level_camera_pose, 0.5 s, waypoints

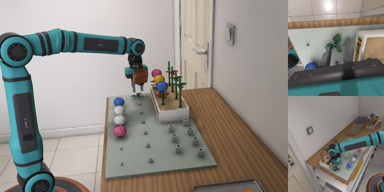R -67 537 1371, 0 100 0, 96 0 27, 30. Camera 595, -3 39 92, 100 7 0
R483634593500600500596500527030

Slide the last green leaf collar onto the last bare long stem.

R483639593
